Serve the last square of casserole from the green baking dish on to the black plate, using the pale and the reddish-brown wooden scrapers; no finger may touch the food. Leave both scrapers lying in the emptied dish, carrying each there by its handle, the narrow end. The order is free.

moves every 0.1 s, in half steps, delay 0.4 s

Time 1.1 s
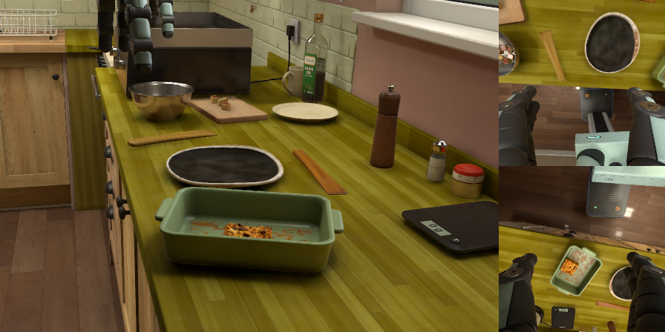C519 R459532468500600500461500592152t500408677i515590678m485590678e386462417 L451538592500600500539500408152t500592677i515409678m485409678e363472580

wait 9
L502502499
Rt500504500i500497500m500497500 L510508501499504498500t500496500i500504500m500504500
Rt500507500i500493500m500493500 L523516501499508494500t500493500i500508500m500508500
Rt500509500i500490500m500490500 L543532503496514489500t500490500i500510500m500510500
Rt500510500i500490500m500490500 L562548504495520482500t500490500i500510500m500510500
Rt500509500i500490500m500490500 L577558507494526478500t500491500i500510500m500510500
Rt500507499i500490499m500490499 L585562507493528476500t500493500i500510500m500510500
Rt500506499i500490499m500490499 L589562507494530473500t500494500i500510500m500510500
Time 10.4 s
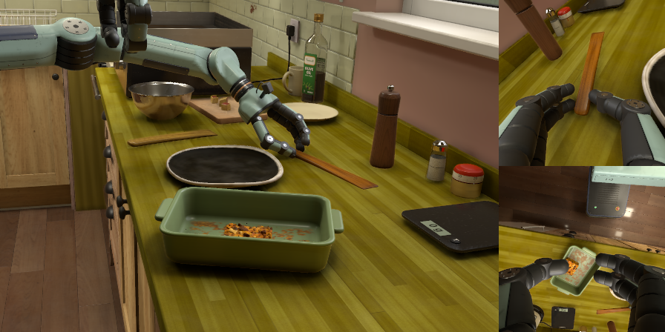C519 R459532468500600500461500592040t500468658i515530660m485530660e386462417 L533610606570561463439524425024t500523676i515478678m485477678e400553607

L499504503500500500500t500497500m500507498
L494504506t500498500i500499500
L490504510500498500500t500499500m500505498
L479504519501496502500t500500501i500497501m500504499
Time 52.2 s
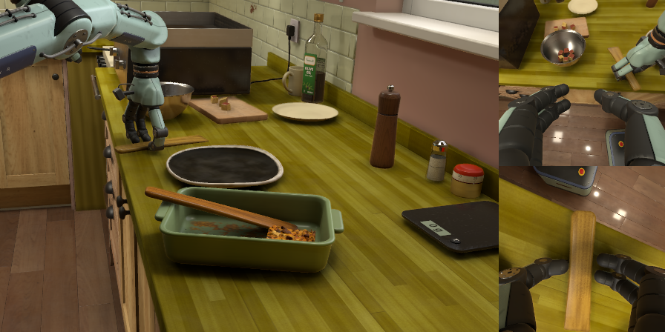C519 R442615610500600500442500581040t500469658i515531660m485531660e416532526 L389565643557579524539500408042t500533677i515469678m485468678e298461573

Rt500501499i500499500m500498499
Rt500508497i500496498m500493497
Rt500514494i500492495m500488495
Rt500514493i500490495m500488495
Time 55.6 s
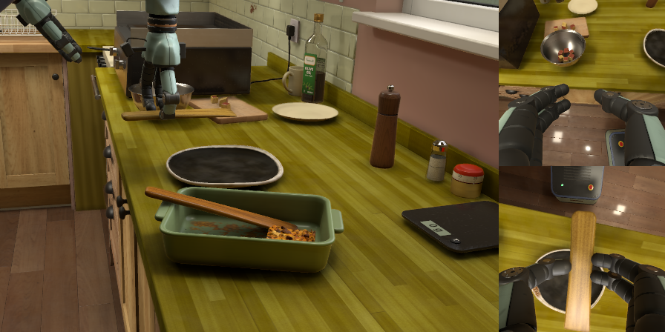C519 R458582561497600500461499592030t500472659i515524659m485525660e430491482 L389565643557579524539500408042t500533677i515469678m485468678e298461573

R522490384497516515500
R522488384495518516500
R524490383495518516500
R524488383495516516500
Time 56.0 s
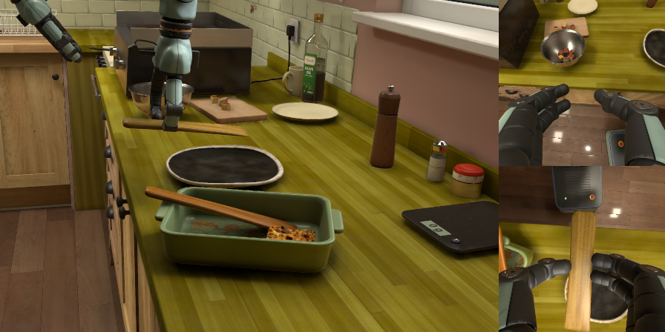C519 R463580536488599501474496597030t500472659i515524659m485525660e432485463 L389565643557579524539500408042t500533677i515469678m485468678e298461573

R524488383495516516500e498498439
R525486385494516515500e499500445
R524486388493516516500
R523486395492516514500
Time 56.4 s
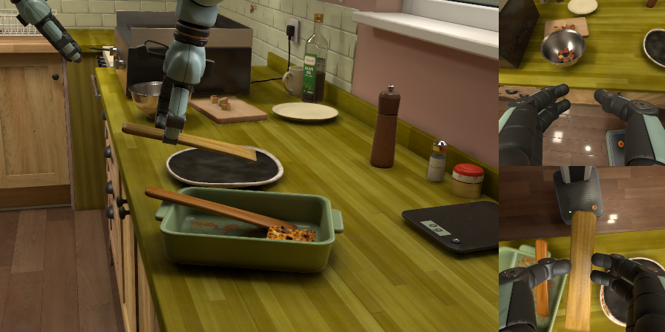C519 R468578511477597501487496599030t500472659i515524659m485525660e431482447 L389565643557579524539500408042t500533677i515469678m485468678e298461573

R520488406493514513500
R514490432496508509500t500516491i500490496m500488495
R509494458497504506500
R505498481
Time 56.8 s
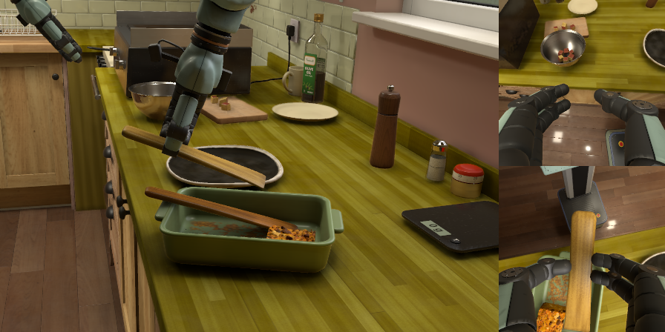C519 R472575486466594502500498600030t500472659i515524659m485525660e430481434 L389565643557579524539500408042t500533677i515469678m485468678e298461573

R502500495
hold
hold
R497506502
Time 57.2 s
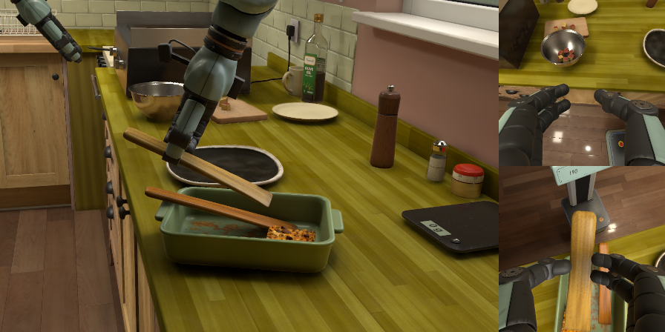C519 R475573473461592502506501600030t500472659i515524659m485525660e429481429 L389565643557579524539500408042t500533677i515469678m485468678e298461573

R492516502500502500500
R487530501503502501500
R484542500504502502500
R487548501505502504500
R492548502505502504500
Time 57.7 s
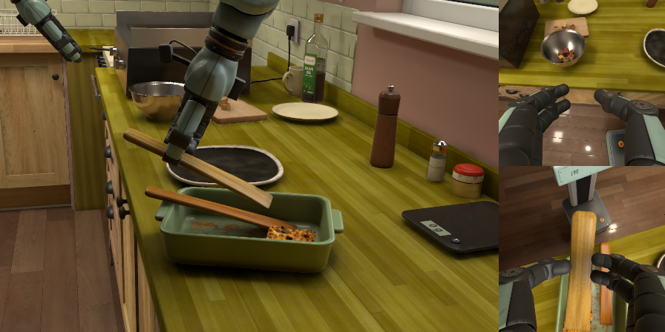C519 R475574473461592501506501600030t500472659i515524659m485525660e430482429 L389565643557579524539500408042t500533677i515469678m485468678e298461573

R498544501503500505500
R502538499501500506500
R504532500500500504500
R503526501
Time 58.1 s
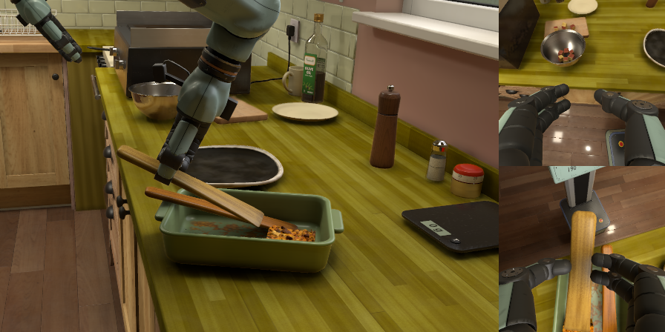C519 R472582473459591504507499600030t500472659i515524659m485525660e431483428 L389565643557579524539500408042t500533677i515469678m485468678e298461573

R500520500
R500516500
R504512500
R506510499
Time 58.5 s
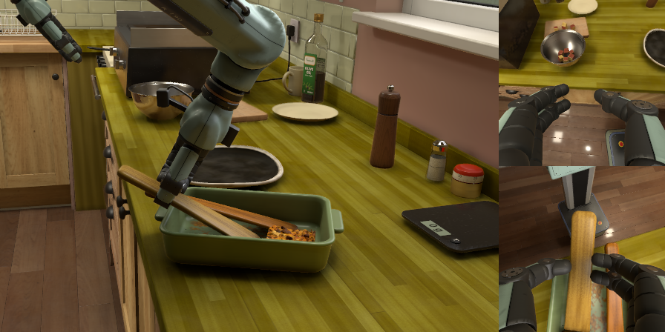C519 R472591474455589505508498600030t500472659i515524659m485525660e436488429 L389565643557579524539500408042t500533677i515469678m485468678e298461573

R508506498
R511504499
R513502499
R513502499
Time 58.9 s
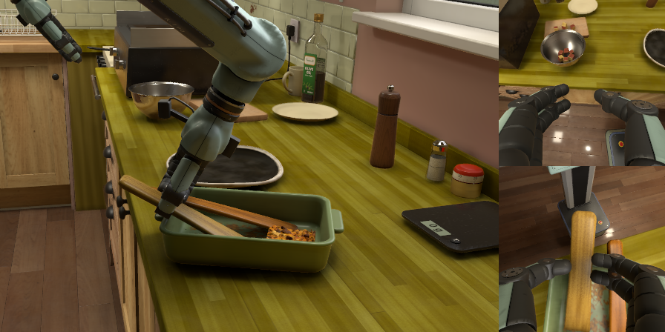C519 R472595474455589505508498600030t500472659i515524660m485525660e438490429 L389565643557579524539500408042t500533677i515469678m485468678e298461573

R515502498
R512502498
R513502499499500498500
R513502499
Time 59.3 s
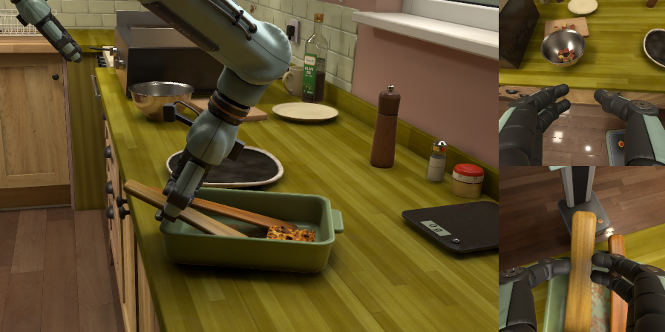C519 R474596473455589505508498600030t500472659i515524660m485525660e439491429 L389565643557579524539500408042t500533677i515469678m485468678e298461573

R513502499
R515502498501500497500
R517502497
R517502497
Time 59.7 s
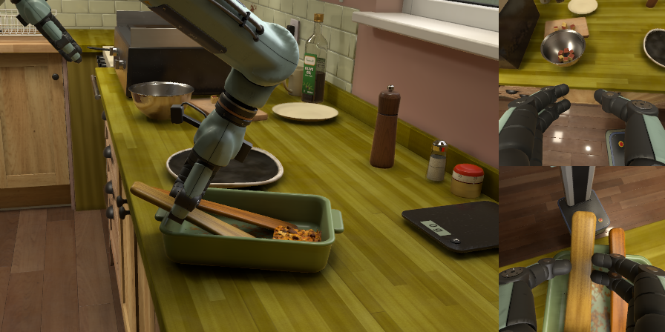C519 R477596473456590505508498600030t500472659i515524660m485525660e440492430 L389565643557579524539500408042t500533677i515469678m485468678e298461573

R517504497499500498500
R520504498
R521504497498500497500
R521506497500500496500
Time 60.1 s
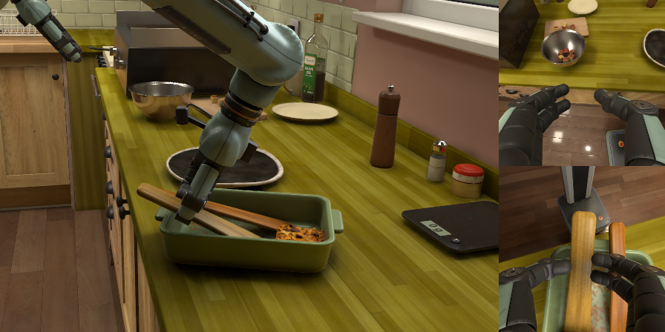C519 R480596473457590505507498600030t500472659i515524660m485525660e441493430 L389565643557579524539500408042t500533677i515469678m485468678e298461573

R521504500500500496500
R521502500498500497500
R521502500498500497500
R522504499498500497500
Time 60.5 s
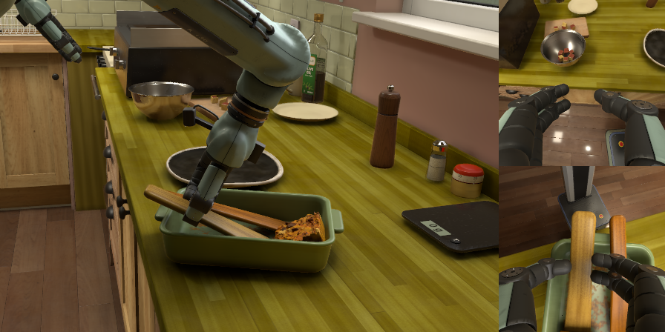C519 R483597473458591504507499600030t500472659i515524660m485525660e442495431 L389565643557579524539500408042t500533677i515469678m485468678e298461573

R522504499497500495500
R521504500497500495500
R521502500
R520502498498498497500
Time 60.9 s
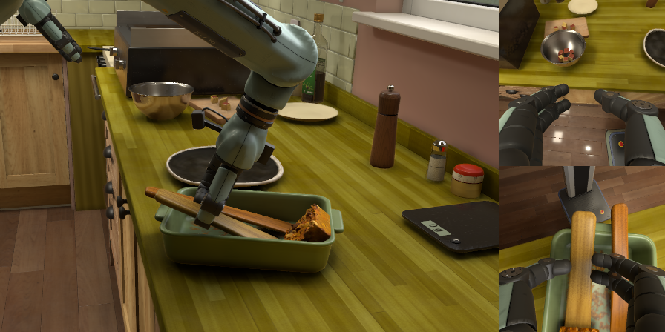C519 R487598473460592504507499600030t500472659i515524660m485525660e444497432 L389565643557579524539500408042t500533677i515469678m485468678e298461573

R514500497
R508500498
R503500501499500498500
hold
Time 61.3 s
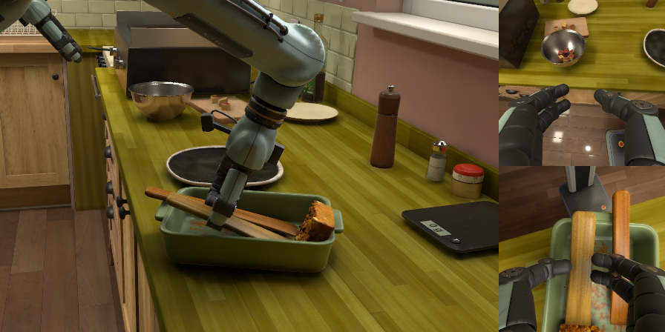C519 R492599472463593502507500600030t500472659i515524660m485525660e445498434 L389565643557579524539500408042t500533677i515469678m485468678e298461573

hold
hold
R502500499
hold
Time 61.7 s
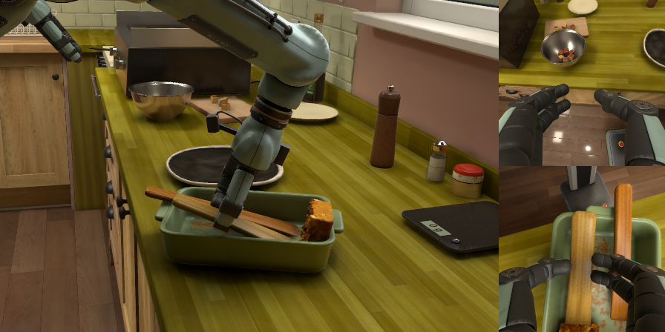C519 R494599472464593501506501600030t500472659i515524660m485525660e446499435 L389565643557579524539500408042t500533677i515469678m485468678e298461573

R504500500499500498500
R504498500
R504498500501502497500
R504498500
R502498499499500498500
R502500499
hold
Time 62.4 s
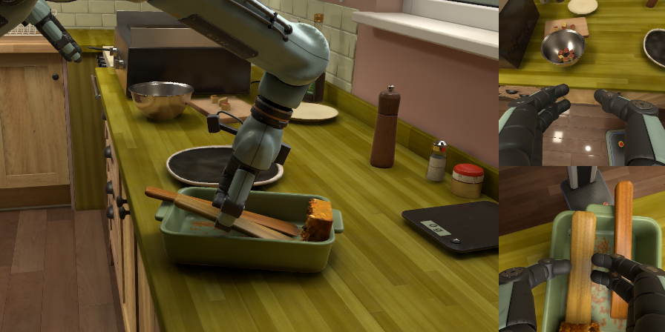C519 R495599472465594501506501600030t500472659i515524660m485525660e446499435 L389565643557579524539500408042t500533677i515469678m485468678e298461573

hold
R500500500
R498500501
R494502501
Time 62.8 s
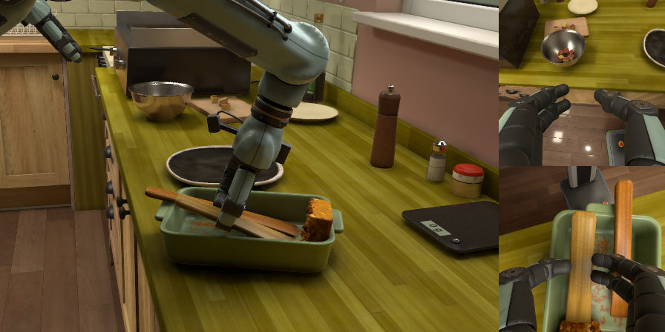C519 R495599472466594501506501600030t500472659i515524660m485525660e446499435 L389565643557579524539500408042t500533677i515469678m485468678e298461573

R489504501
R485502502
R482500501
R481500499
R481500499
R480500502
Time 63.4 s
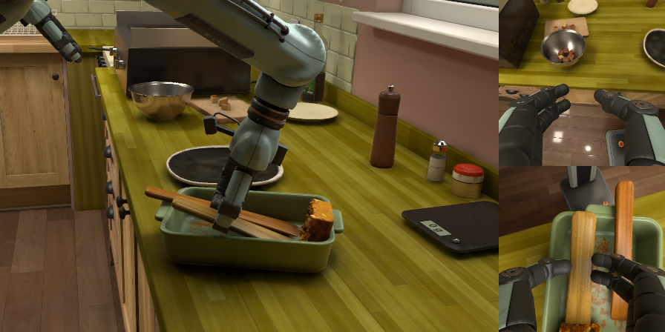C519 R493600472466594501506501600030t500472659i515524660m485525660e445498435 L389565643557579524539500408042t500533677i515469678m485468678e298461573

R480498502
R480498502
R479498500
R479498500m500488496
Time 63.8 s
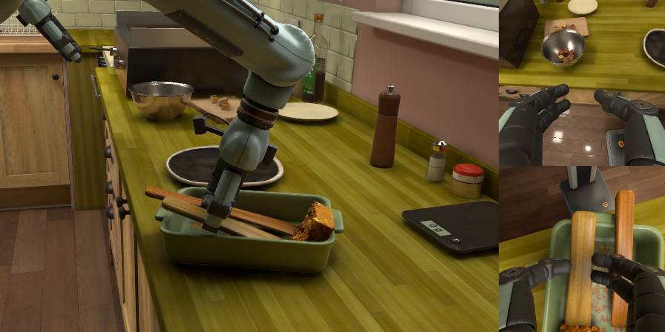C519 R489600472466594501506501600030t500472659i515524660m485525660e443496433 L389565643557579524539500408042t500533677i515469678m485468678e298461573

R479498500
R482498501
R483500503
R487500501
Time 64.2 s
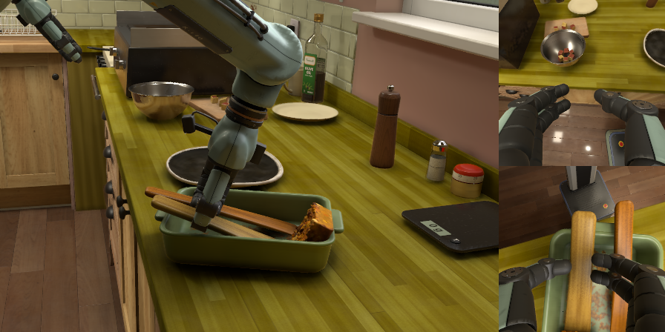C519 R485600473466594501506501600030t500472659i515524660m485525660e441493432 L389565643557579524539500408042t500533677i515469678m485468678e298461573

R491498500
hold
R498500501501500502500
R500500500
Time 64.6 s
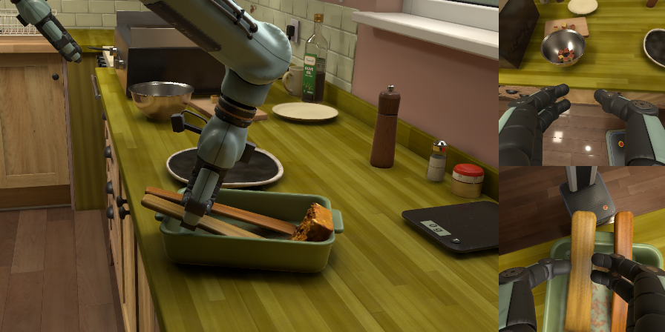C519 R481600473466594501506502600030t500472659i515524660m485525660e439491431 L389565643557579524539500408042t500533677i515469678m485468678e298461573

hold
R500498500
R496496500
R494492501
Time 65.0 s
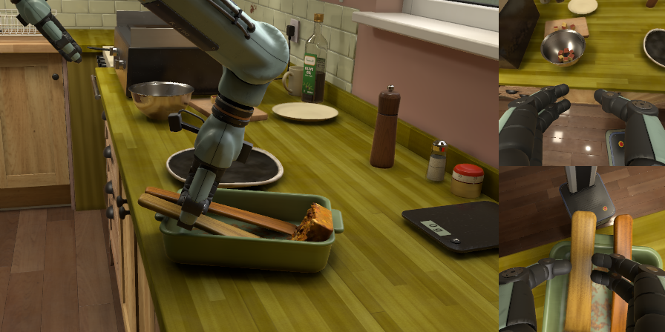C519 R480599473465594501506501600030t500473659i515524660m485525660e439491431 L389565643557579524539500408042t500533677i515469678m485468678e298461573

R487484501
R482472501499500503500
R482456501
R485442502
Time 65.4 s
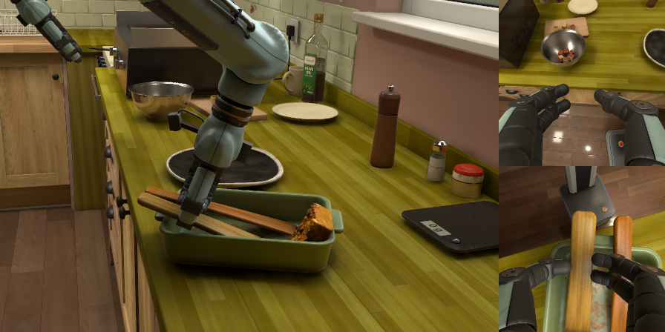C519 R480599473465594501506501600030t500473659i515524660m485525660e439490431 L389565643557579524539500408042t500533677i515469678m485468678e298461573

R489426501
R496416500
R503414501498504501500
R506422499497512502500
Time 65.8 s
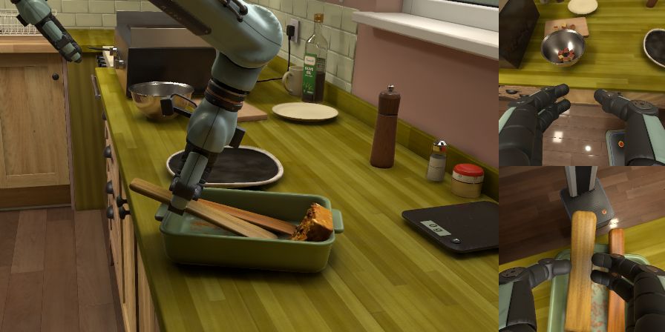C519 R477592473465593501506501600030t500473659i515524660m485525660e435487430 L389565643557579524539500408042t500533677i515469678m485468678e298461573

R506442499489528501500
R506464499482544501500
R506488499478558498500
R511506499476568495500
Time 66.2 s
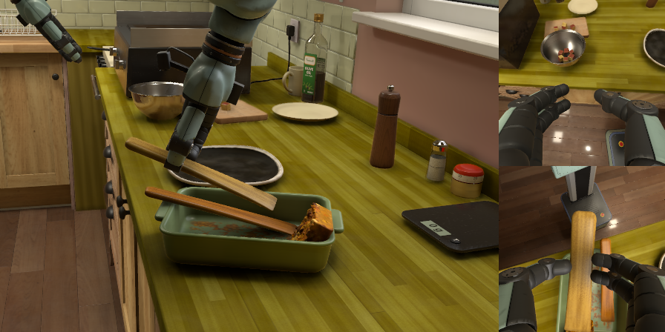C519 R476574473465594501509502600030t500473659i515524660m485525660e429481430 L389565643557579524539500408042t500533677i515469678m485468678e298461573

R524516498477570488500e498498501
R539518496479568482500
R554520495483566475500
R567520497487564468500
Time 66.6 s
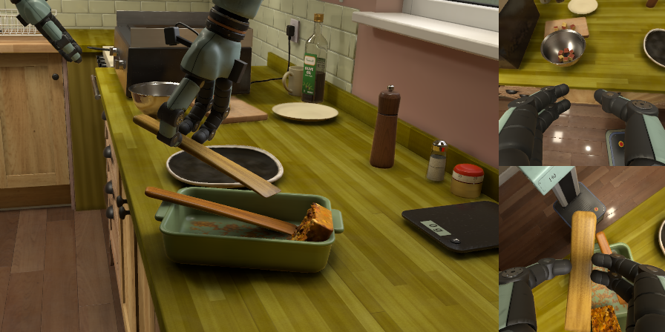C519 R477568473466594502543514589030t500473659i515524660m485525660e426478431 L389565643557579524539500408042t500533677i515469678m485468678e298461573

R573514495490562466500
R576512496494562464500
R576508496498560464500
R574502497501560465500
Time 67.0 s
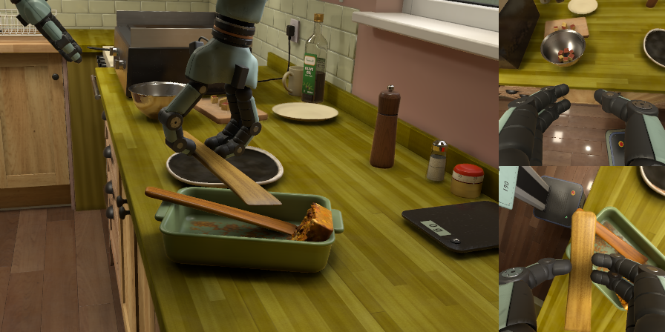C519 R487572472481598502583515554030t500473659i515524660m485525660e426478432 L389565643557579524539500408042t500533677i515469678m485468678e298461573

R573496495505560465500
R571492496507558464500
R570488495512556464500
R567482497515554466500
